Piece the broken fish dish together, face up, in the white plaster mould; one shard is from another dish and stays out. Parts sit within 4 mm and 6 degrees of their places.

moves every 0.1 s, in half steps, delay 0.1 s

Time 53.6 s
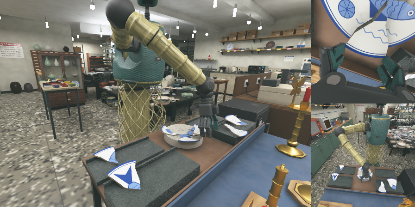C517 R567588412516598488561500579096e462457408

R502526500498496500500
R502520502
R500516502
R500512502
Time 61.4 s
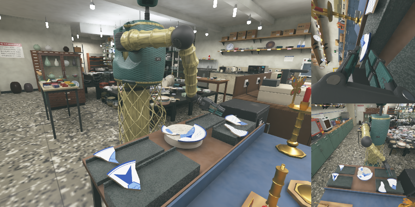C517 R612588487581535453475593526027e531473445

R526522486e500520502
R520514488
R514508492
R512504492
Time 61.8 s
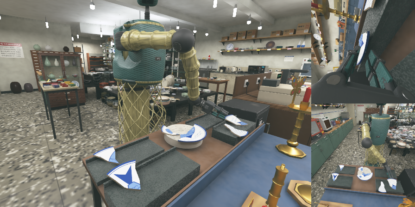C517 R618592484582534454475594525027e532477446

R508504494
R508504496
hold
hold
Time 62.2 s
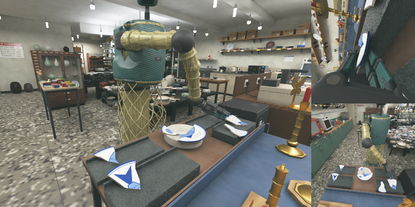C517 R619593483582534454475593525027e533478447

R500498500500500500473
hold
R500500500
hold
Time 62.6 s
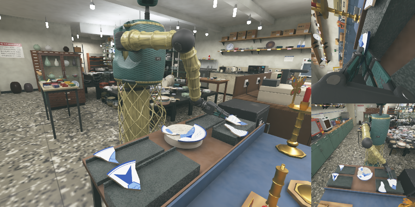C517 R619593483582534454475593525006e533477447

hold
hold
R500492500
R500482500
R498470500e494482492
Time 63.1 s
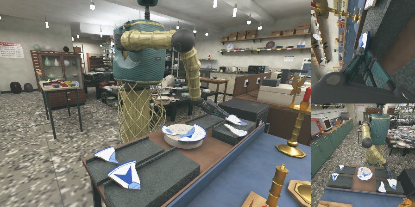C517 R619592483582535454475593525007e533477447

R492464500
R476462496
R458466492
R434474489498502500500
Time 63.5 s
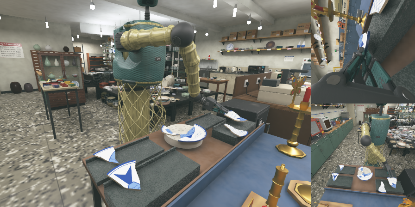C517 R616584483582535454474593525007e531471444

R416476483500506500500e462484464
R396482479500508500500e452494456
R382486475500508500500e452490458
R374490475500510500500e450496458
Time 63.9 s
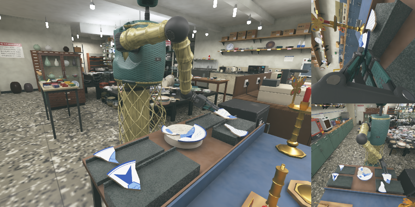C517 R595580479580536451475593527007e523466437

R372494475500512500500e446504456
R368500473502512500500e444508458
R368504471502510500500e444514462
R370508473500510500500
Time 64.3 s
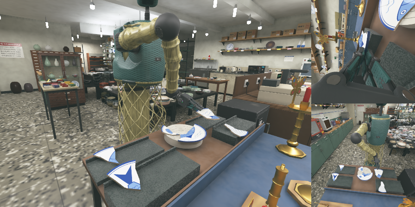C517 R567579473575537446476592530007e510465427

R370510475500510502500e442524462
R374516477500510502500e438532465
R382516475500510500500e444532470
R396520477500508500500e448532474
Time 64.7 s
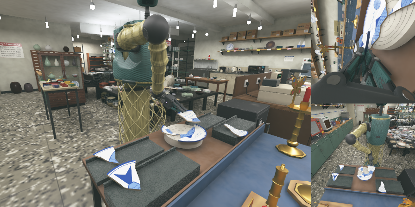C517 R535581467571538441478592533007e494471418

R414524483500506500500
R434524489500504500500
R452526492
R472524494
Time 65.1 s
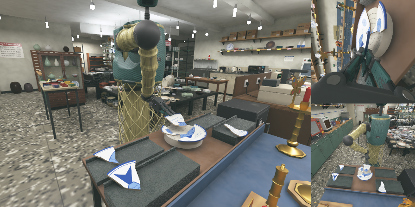C517 R520586464569538439479592534007e488477415

R488516496500502500500
R496508500
hold
hold
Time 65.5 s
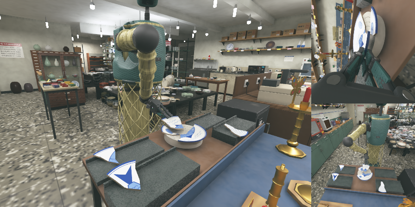C517 R518589463569539438479592534007e487480415

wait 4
R504508500
R506518500498498500500
R508526500e504520502
R510528498500498500500e500520502
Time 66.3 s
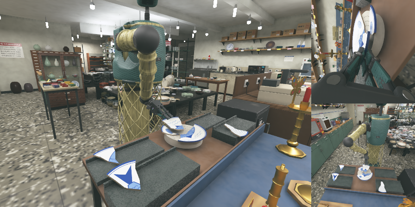C517 R519591463569538439479592534007e488481416

R510520496
R508512494
R506508492
R504506492
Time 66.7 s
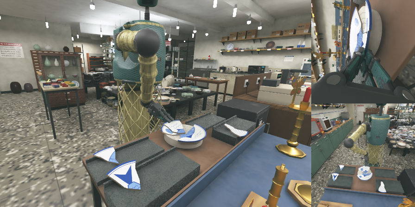C517 R521596462569539439478592534007e488484416

hold
hold
hold
R502500502500500500513
